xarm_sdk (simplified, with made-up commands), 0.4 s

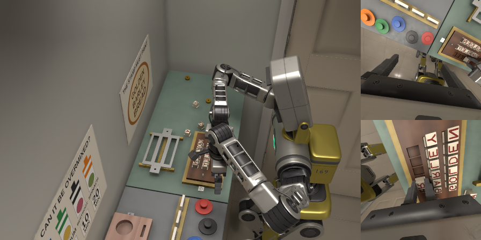R 324 -56 57, 0 0 -100, 99 -11 0, 19. L 325 229 242, 0 0 -100, 7 -100 0, 110. Base. Camera 345 1084 1382, 8 -70 -71, -99 -10 -2
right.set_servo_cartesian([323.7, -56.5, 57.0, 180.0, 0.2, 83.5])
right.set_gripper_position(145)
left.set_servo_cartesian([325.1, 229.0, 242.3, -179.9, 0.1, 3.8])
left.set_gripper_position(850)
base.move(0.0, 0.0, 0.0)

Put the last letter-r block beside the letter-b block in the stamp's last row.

right.set_servo_cartesian([323.7, -56.2, 41.5, 180.0, 0.2, 83.5])
right.set_gripper_position(0)
